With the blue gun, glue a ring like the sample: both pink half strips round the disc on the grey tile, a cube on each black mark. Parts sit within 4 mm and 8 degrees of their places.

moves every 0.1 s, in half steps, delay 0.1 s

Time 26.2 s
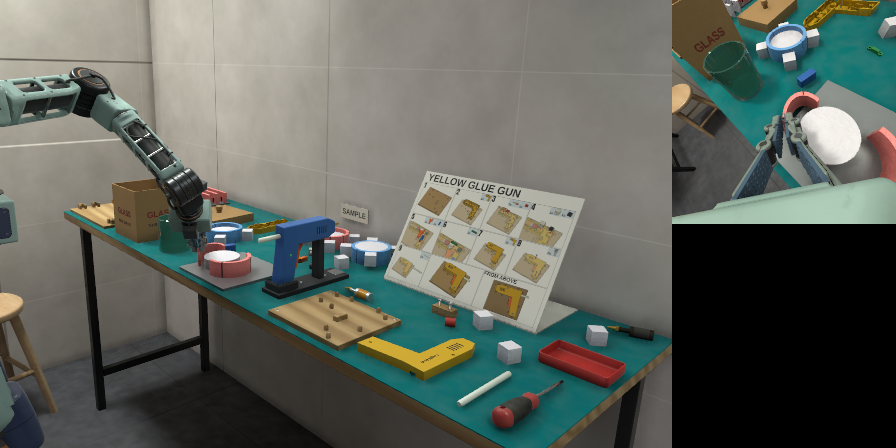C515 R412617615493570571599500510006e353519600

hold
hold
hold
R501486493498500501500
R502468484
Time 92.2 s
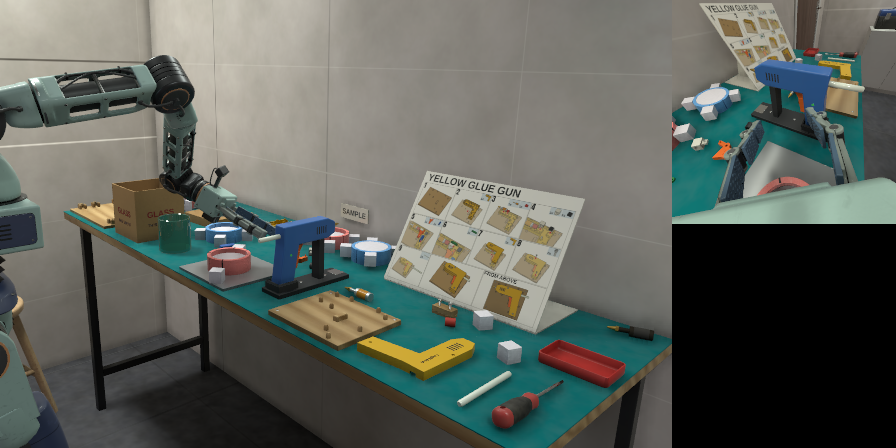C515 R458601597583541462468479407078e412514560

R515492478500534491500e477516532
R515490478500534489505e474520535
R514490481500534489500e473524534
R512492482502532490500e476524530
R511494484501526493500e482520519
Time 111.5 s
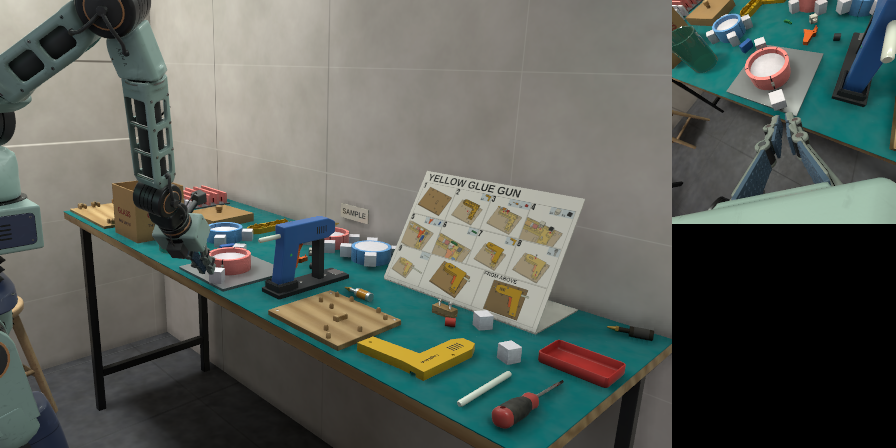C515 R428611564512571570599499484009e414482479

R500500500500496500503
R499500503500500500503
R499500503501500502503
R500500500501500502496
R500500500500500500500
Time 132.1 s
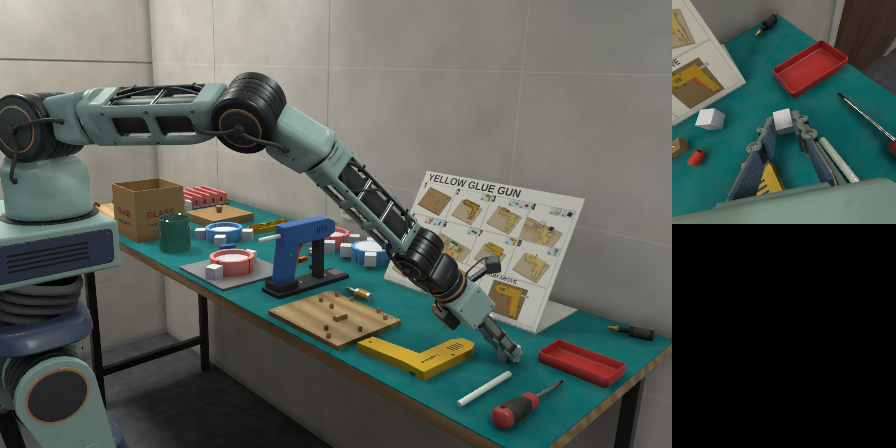C515 R581623494565571526537500407027e469516460

R464442512499496503500
R437444525498494505500
R421448534497492508500
R415454539498490510500
R411456541498490510500
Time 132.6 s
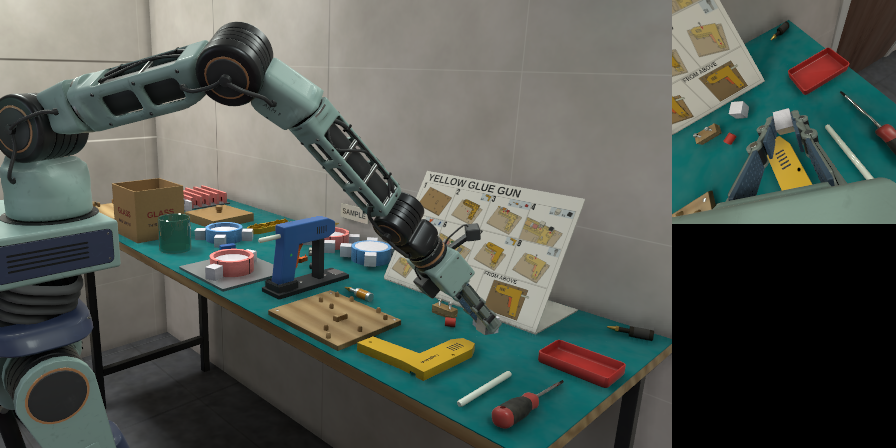C515 R566608500561574528542500409027e462494458

R411458541496492511500
R411456541496492511500
R414456542498490510500
R412456543498490510500
R409454542496490511500
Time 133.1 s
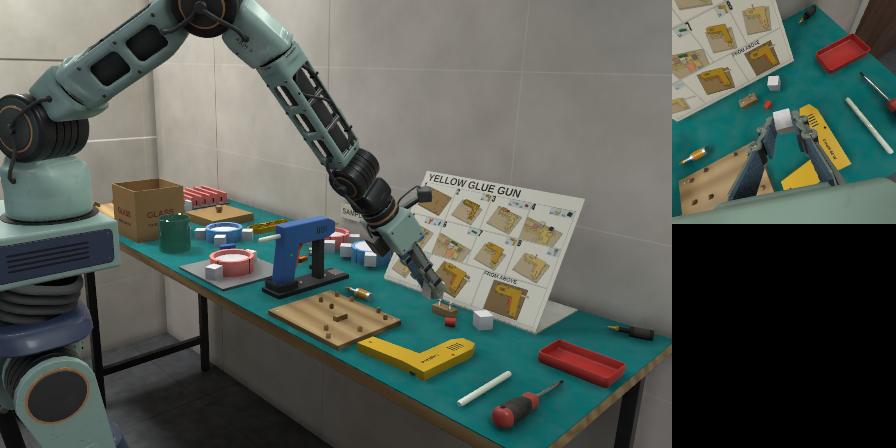C515 R542596511553579530549500413027e452472463

R412456543496490511500
R412456543498490510500
R410454544499490512500
R412454543498490510500
R414456542496492511500e432446549
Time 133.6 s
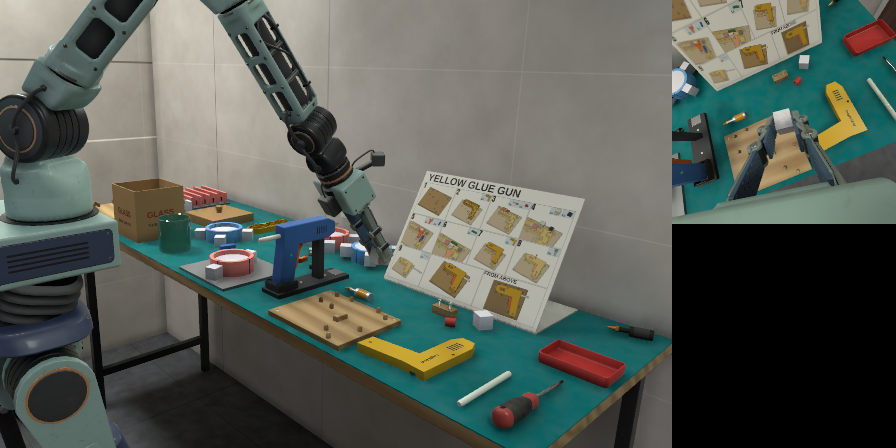C515 R517583522544584532557502418027e436454475

R412456543496492511500e426450550
R408458544498490510500e423454549
R410462548498490510500e426462541
R411470552499490507500e433470531
R412480554500488504500
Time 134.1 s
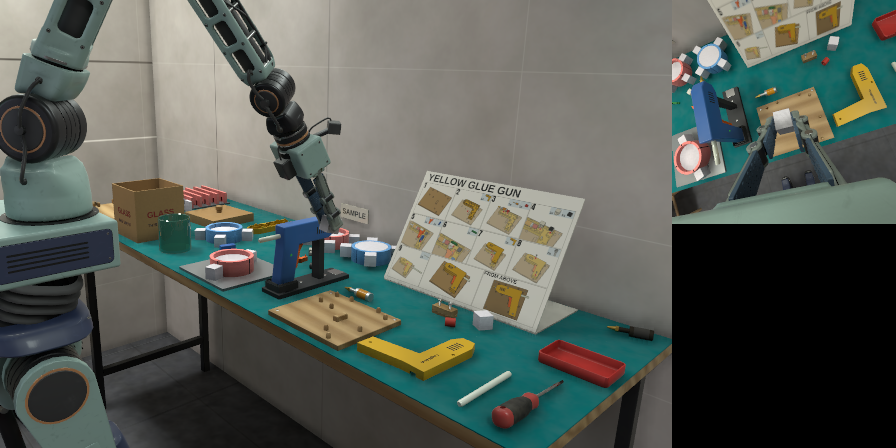C515 R493572534534588533563504423027e416443487

R413492560501488502500
R415504565503490501500
R419516570504490500500
R425524572505488498500
R428534571505488496500
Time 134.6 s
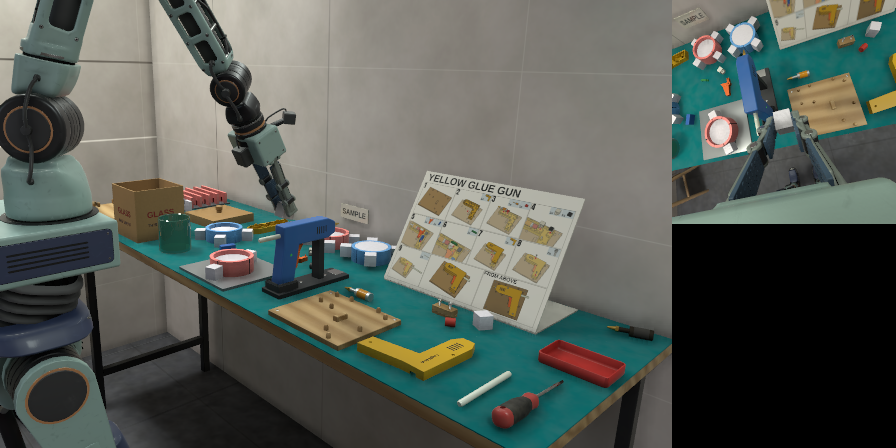C515 R469573552531587538571505429027e410441490

R431540572507488495500e564524502
R434540573508490494500e575534513
R433542575508490494500
R430544574508490494500
R434544573508490492500
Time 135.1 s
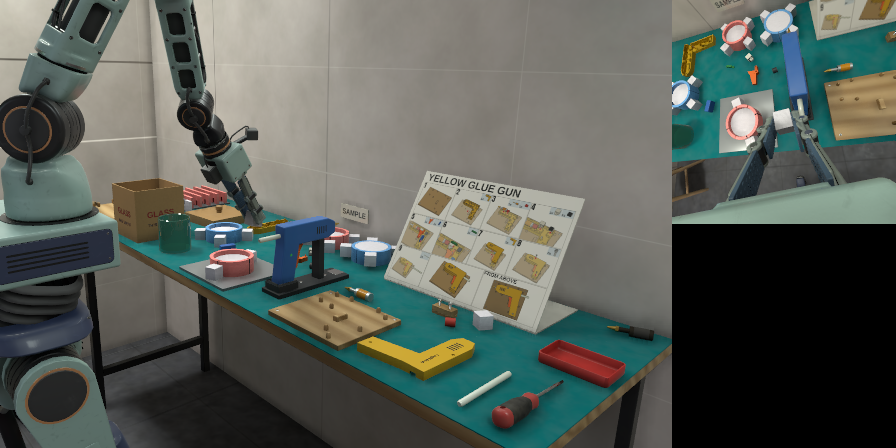C515 R450584571532583545577505437027e430451497

R435542570508488492500
R433542571506488493500
R433542571507490495500
R433544571508490494500
R435542570508490492500
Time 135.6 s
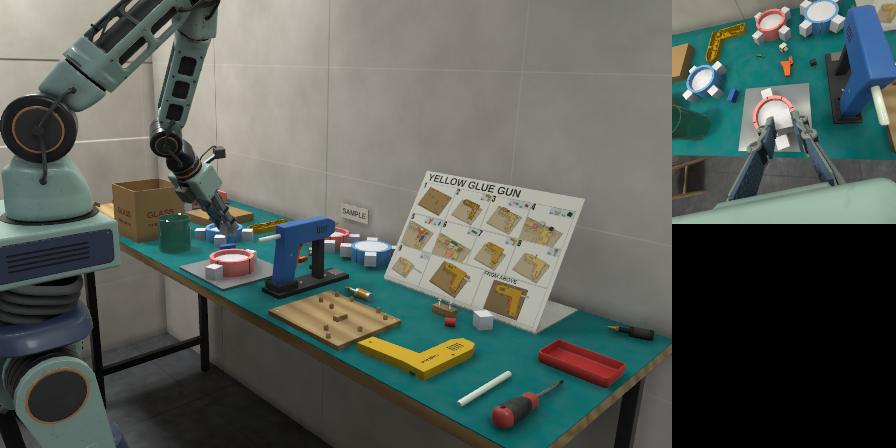C515 R431596591532578554583503445027e442470520

R433542571508490492500
R433542571508490492500
R438538564507490495500
R449532553505492496500
R464522538505494496500
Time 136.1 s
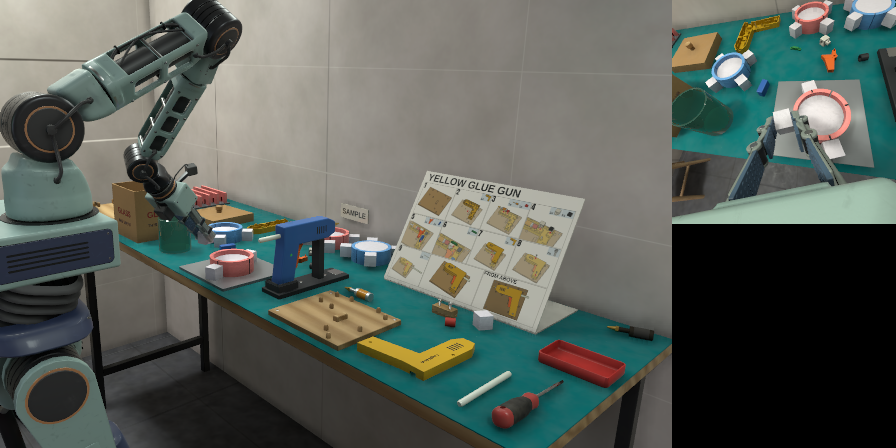C515 R413607610532572561588501453027e438488543

R480512520
hold
hold
R504514498
R505530498
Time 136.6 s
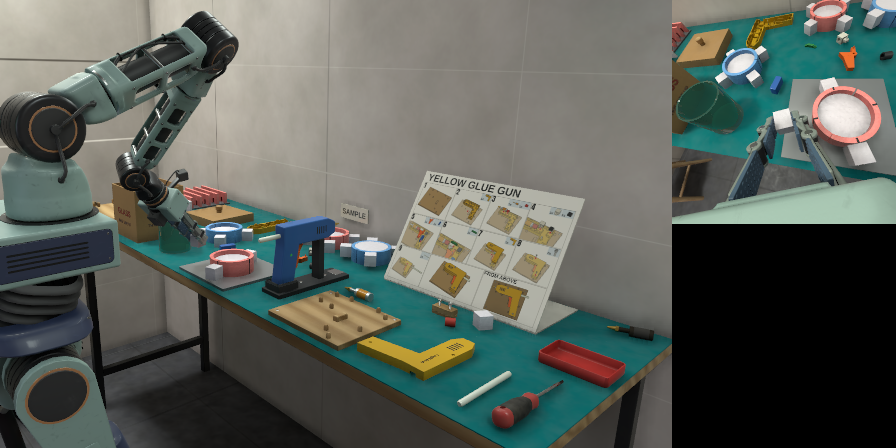C515 R410609614532571563589500454027e438492546

R505542498500502500500e501534517
R505546496
R502540499
R502530499
R500516500
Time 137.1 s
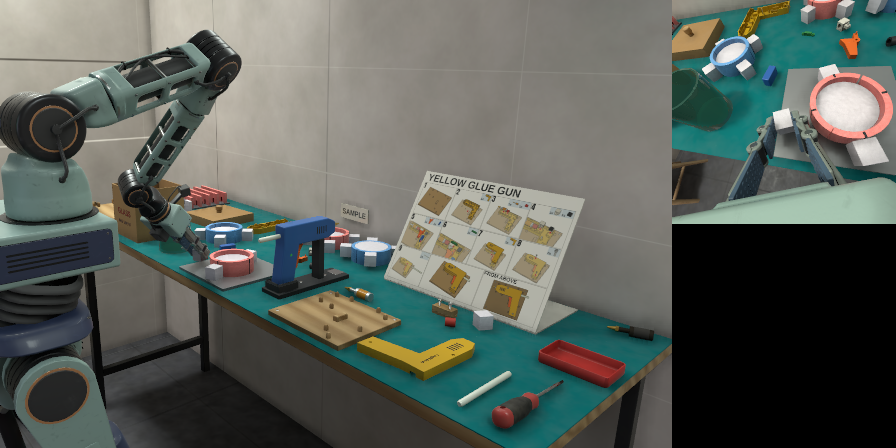C515 R411620613533571562588500453027e438502550

R499506498
hold
hold
R500500500498500501516
hold
R500500500
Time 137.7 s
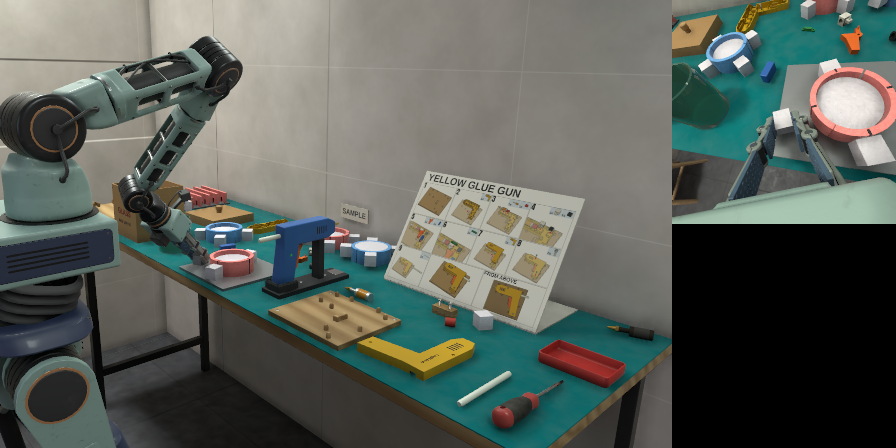C515 R411622613533571562589500453030e438502550

hold
R499496498
R497478493
R495458485500502500500
R511444469499504503500
